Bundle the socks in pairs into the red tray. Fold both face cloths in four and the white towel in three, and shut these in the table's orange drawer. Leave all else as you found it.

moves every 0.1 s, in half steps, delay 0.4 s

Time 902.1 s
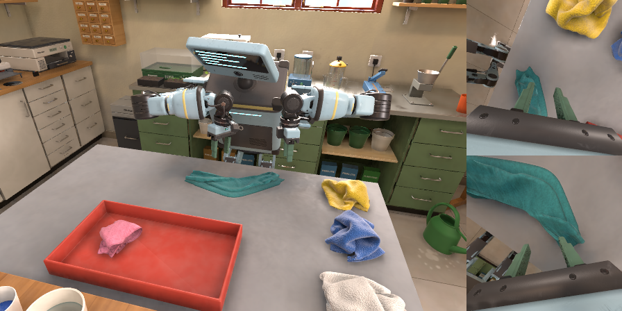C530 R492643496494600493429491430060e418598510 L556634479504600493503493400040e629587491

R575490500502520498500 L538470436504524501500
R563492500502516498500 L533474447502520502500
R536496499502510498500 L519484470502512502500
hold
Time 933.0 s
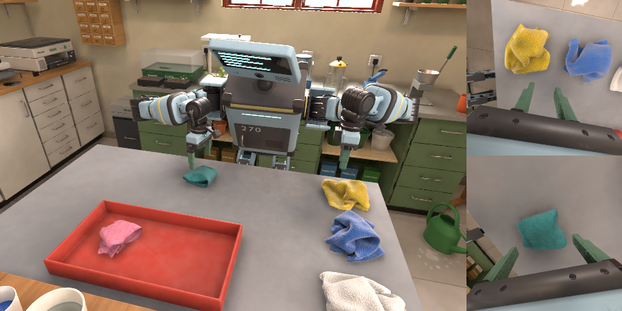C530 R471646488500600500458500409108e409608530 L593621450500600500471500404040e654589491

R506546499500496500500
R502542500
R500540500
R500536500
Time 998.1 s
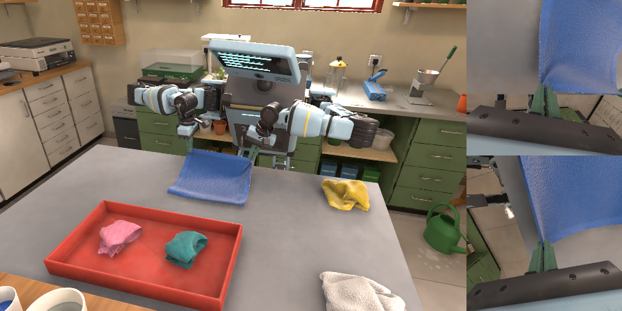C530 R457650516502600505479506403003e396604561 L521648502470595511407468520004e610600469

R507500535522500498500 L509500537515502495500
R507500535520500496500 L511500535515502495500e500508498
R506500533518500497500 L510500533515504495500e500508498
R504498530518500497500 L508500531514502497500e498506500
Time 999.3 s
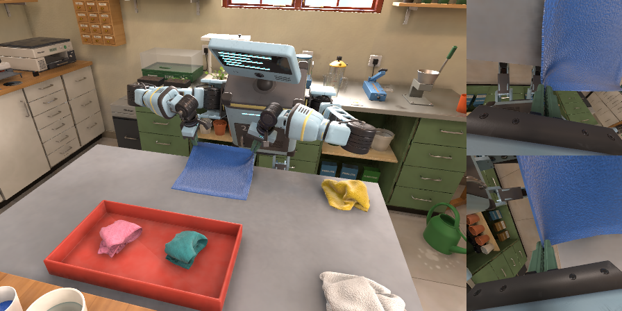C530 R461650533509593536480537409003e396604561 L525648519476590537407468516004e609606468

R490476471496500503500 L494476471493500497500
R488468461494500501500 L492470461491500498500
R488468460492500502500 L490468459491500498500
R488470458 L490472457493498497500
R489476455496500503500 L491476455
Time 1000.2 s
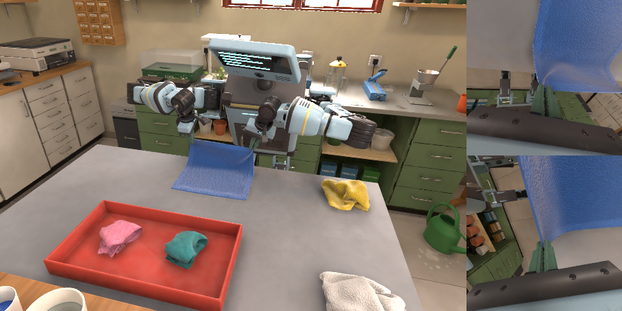C530 R458642523508595531479532408003e397601557 L522640508477592531406471517004e608601468

R489492451504500499500 L491494451e494500499
R487494452 L491496451504502499500e492500500
R487496454504500499500 L491498453504502499500
R489498455504498499500 L491500455506500499500
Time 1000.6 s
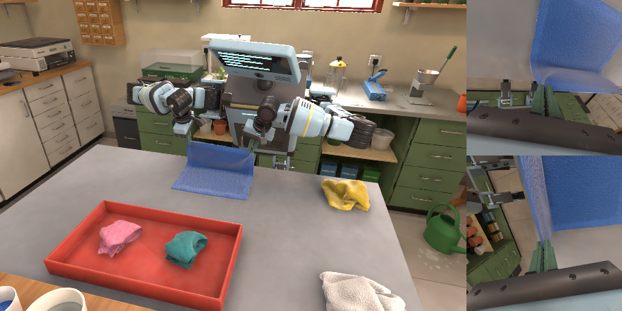C530 R456640513507595531479531407003e399599551 L520637498477592531406471517004e607601468

R490506457506498501500 L492508457506500497500
R489512455506500501500 L492512457506500497500
R489518455508500498500e518492468 L492518457506502497500
R490524457510500498500e519490470 L492524457508502498500
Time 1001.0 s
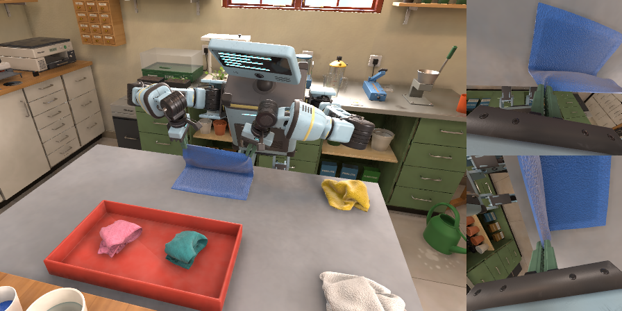C530 R454639503508594533479534408003e402598545 L518637488478591534406470517004e606602468

R490526459510500498500e519496470 L492530459508502498500
R490530461510500498500e521506463 L494534460507500497500
R491532463508500498500e520504468 L493534463507500497500
R491532465508500498500e523496469 L493532465507502497500
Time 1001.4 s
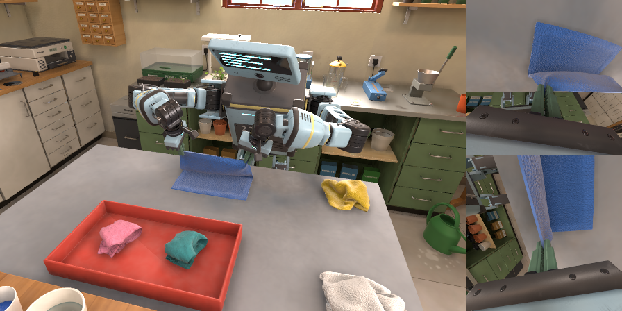C530 R452642494509592538480539410003e405598538 L516639479479590539406471517004e603605467

R492536469508500498500 L494536469507502497500
R492538471508500498500 L494540471508502498500
R493542473506500499500 L494542471508500498500
R493544475506500499500 L495546474507500497500
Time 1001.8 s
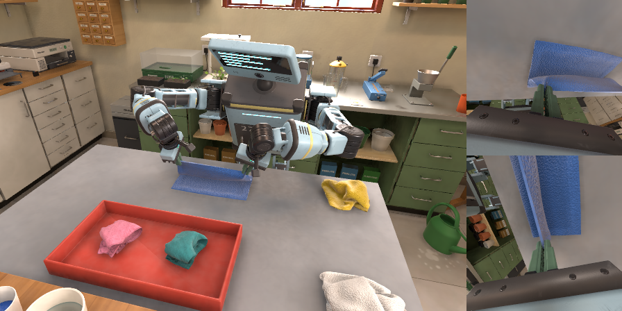C530 R450648486510589544481546413003e410598531 L514646471480587545406471515004e599609467

R494540479506500499500 L498542478506502497500
R497534482 L499536482506502497500
R496520491502500502500 L500520488
L499508496
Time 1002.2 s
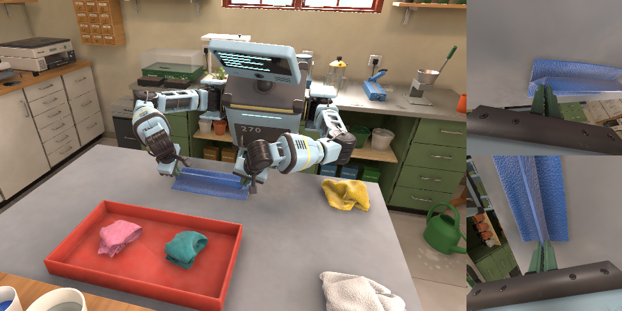C530 R448658479512586550481551416003e415602523 L513656464482584551405471514004e593616467

hold
hold
R498508502 L502508500
R499514504500500500510 L502514500500500500510
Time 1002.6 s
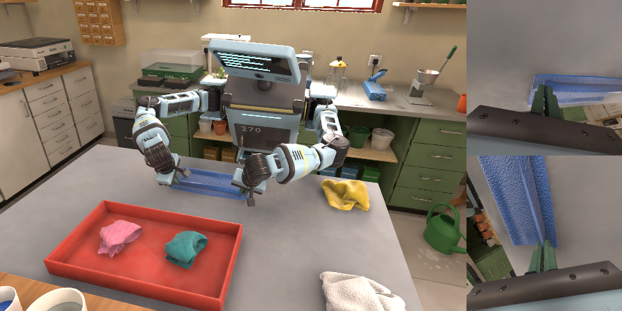C530 R448663477512585552481553417003e417605521 L512661462483583554405472514004e590619468

R499512504500500500504 L502514500500500500503
hold
R500500500
Re502492500
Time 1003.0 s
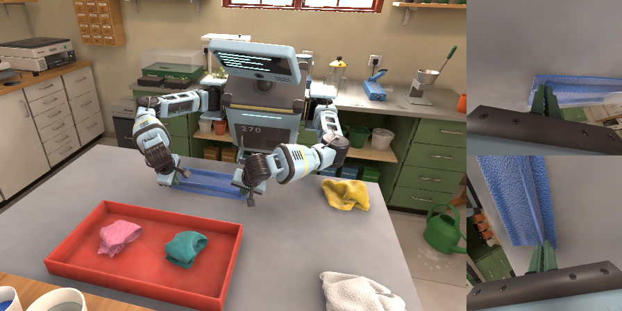C530 R448664477511585551481553417013e417606521 L512662462483583554405472514014e590620468

hold
hold
hold
R500498500500500500513 L500500500500500498514
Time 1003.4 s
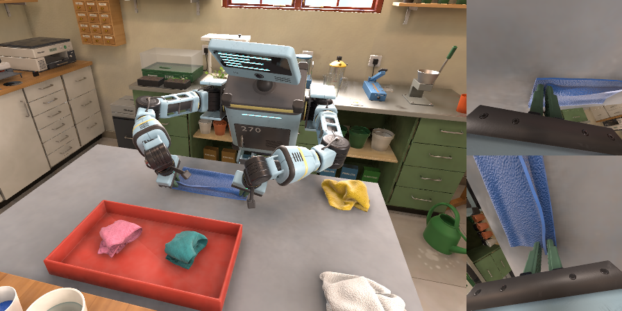C530 R447665477511585551481553417013e416606521 L512663462483583553405472514006e590620468

R500496498 L500500498
R499494496500500500515 L501498496500500500519
R499492494 L503494493
R498486492498502500506 L504488489498500500504
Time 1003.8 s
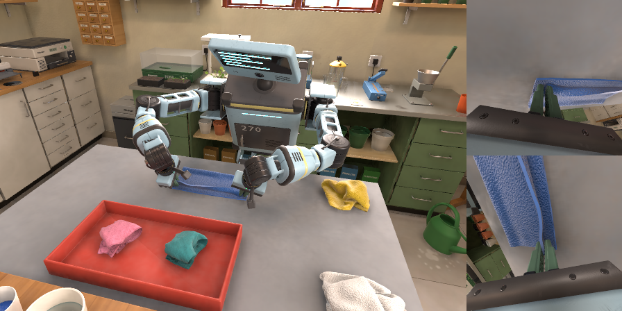C530 R448665477511585551481553417005e417605521 L512663462483583553405472514006e590620468

R499470482495506505500 L504474479494500499500
R497456472490512510503 L506462468491500498503
R496450470486516513500 L510454466489500496500
R497454474486520513500 L514452469489500496500
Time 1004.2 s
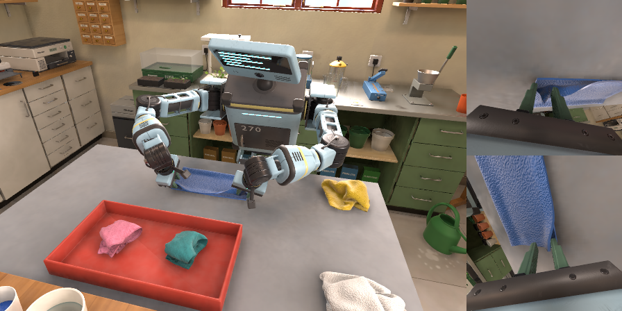C530 R447664476511585551481553417032e417605520 L513662461483583553405472514033e589619468

R503464483488520512500 L518456476487498496500
R507476493488520512503e496476511 L522466488489498496500
R514484499490522512500e494478513 L527470495491496494500e528472499
R521486502490526512500e496482509 L532472496491494494500
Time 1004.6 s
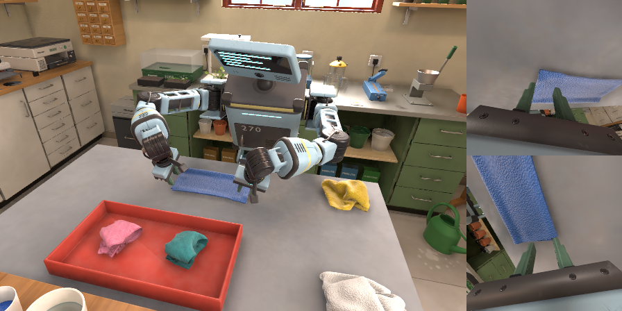C530 R447654471510590543469544416036e418601520 L514654454485587548404475516036e588614468

R529486501490528512500e498482509 L536470495488490492500
R535490501492530512500e501486504 L540476494490486490503
R541490502492530510500e504482501 L542474496490484492500
R545490501492532510503 L544476496490482492500
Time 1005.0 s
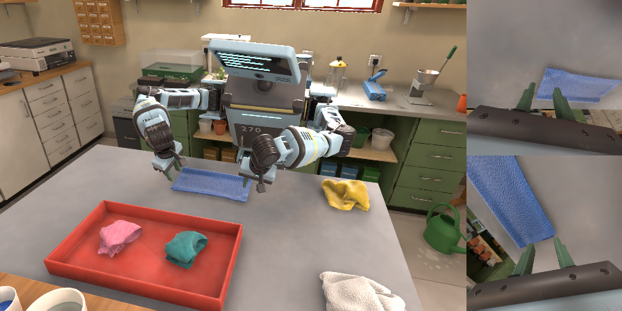C530 R449649469507594534450532420039e417595522 L520645452487591539403480515036e594606468

R551490502492534512500 L548476497490480490500
R555492502492536512500 L550476496491478487500
R557492501492536510500 L550478496492476489500
R560492503491536508500 L550478496490476490500
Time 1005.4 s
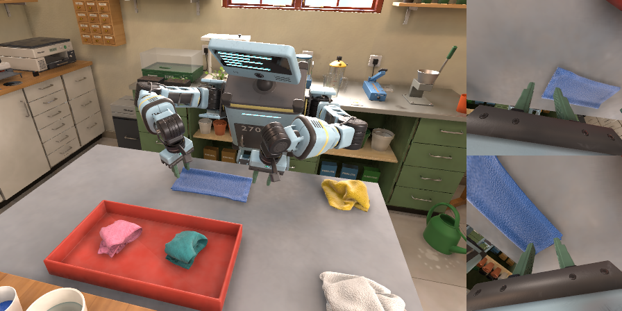C530 R457647470506596527433524430039e418592523 L528641451489594532401487506039e601602468

R562494504491536508500e522476490 L553478498490476490500
R562494502491538508500e528472486 L553480498490474492500
R562494502491538508500 L553480498490474492500
R562494502493536505500 L553480498490474492500
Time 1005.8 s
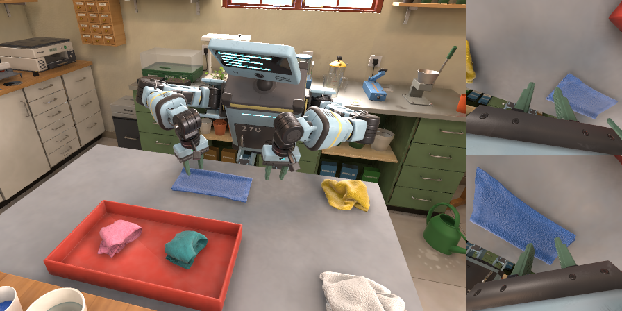C530 R469645470504598519415514449042e420588522 L539636450492597523401495490039e610597469

R562496504493536505500 L551482498491474494500
R562494502493536505500 L548482497491474494500
R558494503493534503500e536474487 L546484497491476494500e538482519
R553496502493532503503 L544484498491476496500
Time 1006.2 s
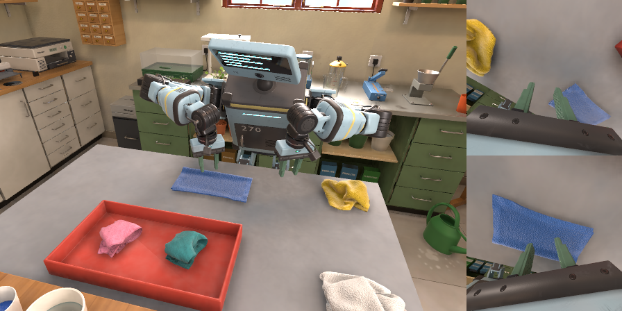C530 R482644470502599512404506473042e426583519 L550631450495599515404500471039e621593472

R549496503493530503500 L542484498491478496500
R545496501492526502500e526494487 L538486499493480495500
R541496502494524501500e518506486 L535486499493482497500
R533496502494522501500 L528486499493486497500
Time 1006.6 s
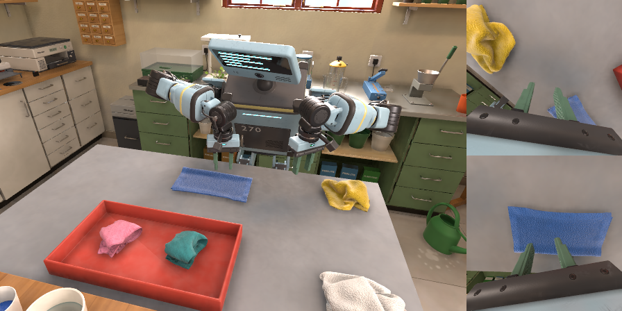C530 R495643471501600506400501499042e433578515 L561628449497600507411501454039e629590476

R520496500 L518492499
hold
L500500500500500500500
hold
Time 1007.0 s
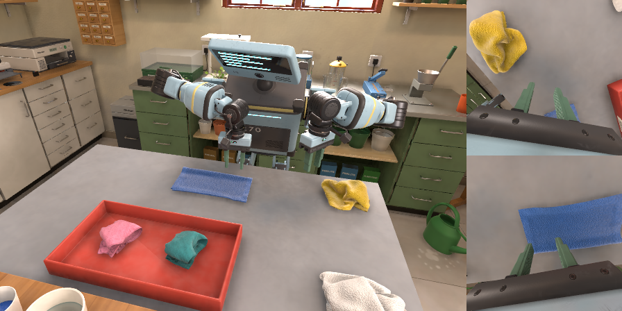C530 R504642471500600501402500518045e440577513 L569625449499600501419500441039e636589479

L500500500
R500500500500502500500
R493510503500502500515
R482524512
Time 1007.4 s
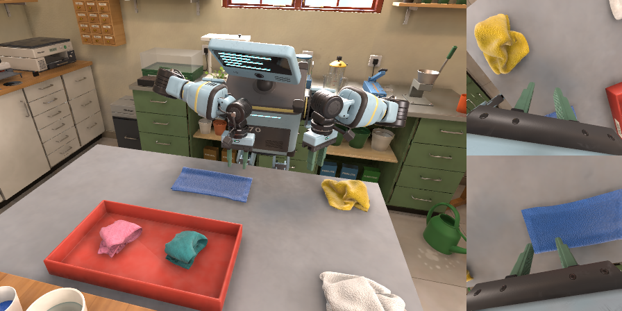C530 R506641471500600500402500521045e441576512 L570624449500600500420500440039e638588480

R471538518500500500529
R465544521
R464546523500500500522
R466546523
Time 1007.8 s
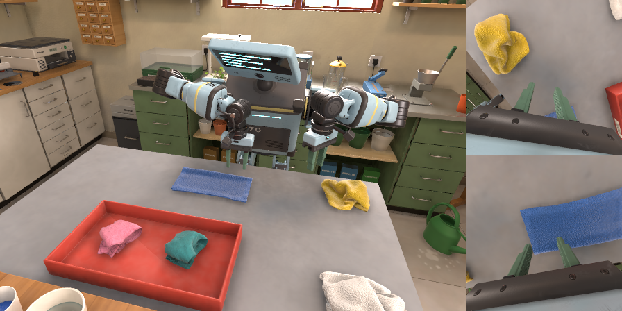C530 R505643472500600500402500522057e441576512 L570624449500600500420500440039e638588480

R473544517500500500508
R482540514e485514505
R491536508e494512499
R496532503e495512497
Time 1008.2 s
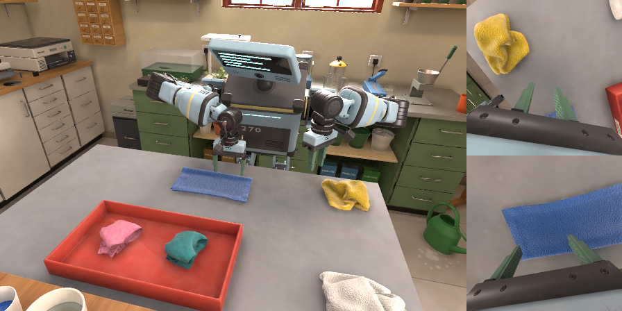C530 R498652477500600500402500522095e434580514 L570624449500600500420500440039e638588480

R500530502e501512494
R500528502e501512494
R500526502e497510496
R500522500
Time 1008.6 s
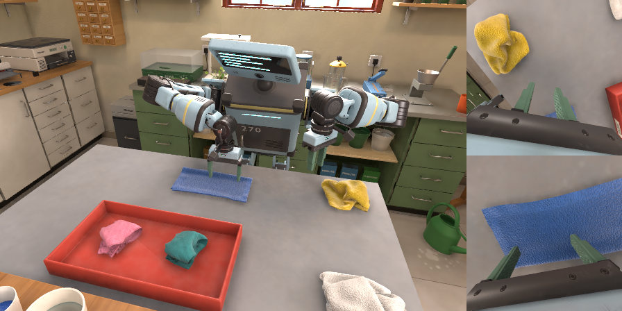C530 R494661479500600500402500522100e430584515 L570624449500600500420500440039e638588480

R500516500
hold
hold
hold
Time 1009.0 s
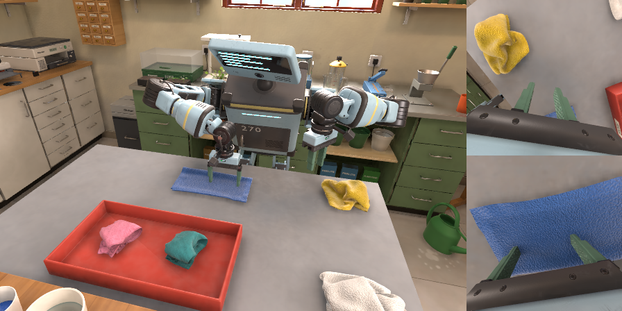C530 R494666480500600500402500522100e430587514 L570624449500600500420500440039e638588480

R499506504
R502506508
R502506512
R503506516
R503506518
R503504518
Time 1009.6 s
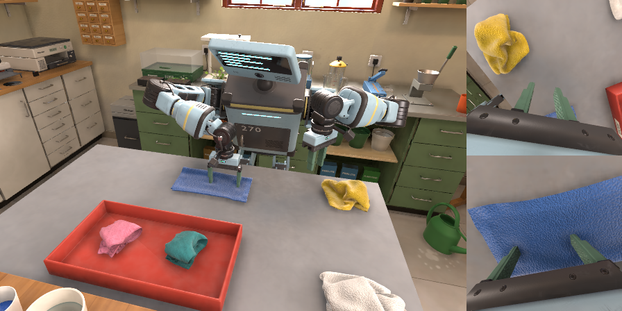C530 R494667480500600499403500522100e430587514 L570624449500600500420500440039e638588480

R501504516
R501504514
hold
R501504506
